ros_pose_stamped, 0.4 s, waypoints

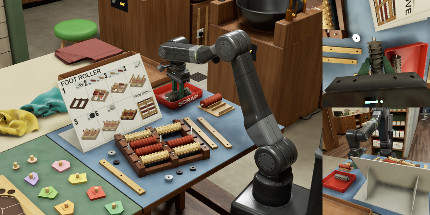R 610 -173 100, 0 1 -100, 94 -34 0, 37. Base. Camera -529 1541 1168, 51 -71 -48, -81 -58 -1
pose: {position: {x: 0.6104, y: -0.1726, z: 0.0999}, orientation: {x: -0.819, y: -0.574, z: -0.001, w: 0.003}}
gripper: {position: 0.0366}
base: {forward: 0.0000, left: 0.0000, turn_left: 0.000}

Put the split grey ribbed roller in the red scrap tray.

pose: {position: {x: 0.7193, y: -0.2906, z: 0.0774}, orientation: {x: -0.785, y: -0.620, z: -0.002, w: 0.002}}
gripper: {position: 0.0267}
base: {forward: -0.0002, left: 0.0001, turn_left: 0.000}
